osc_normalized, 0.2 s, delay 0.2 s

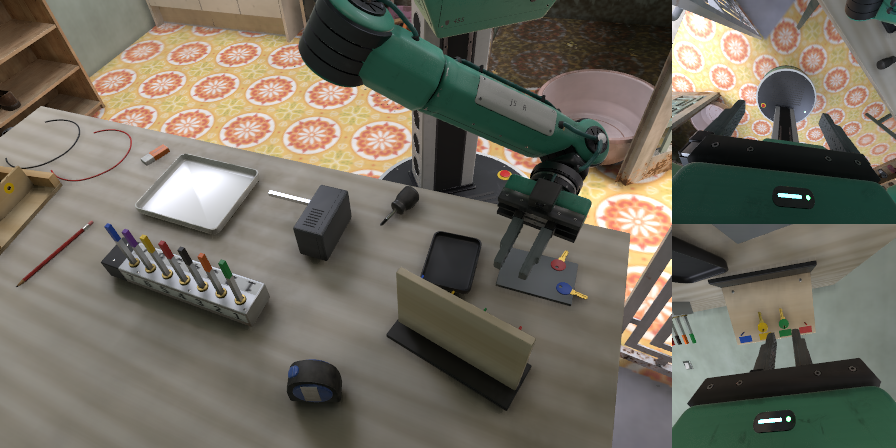R 684 -185 111, 69 -69 -24, 71 71 -1, 23. L 337 82 321, 0 0 -100, 0 -100 0, 110. Camera 1040 -421 659, -67 2 -74, 17 98 -12

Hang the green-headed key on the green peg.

[-0.002, 0.003, 0.001, 0.000, 0.000, 0.000, 0.57, 0.000, 0.000, 0.000, 0.000, 0.000, 0.000, -1.00]
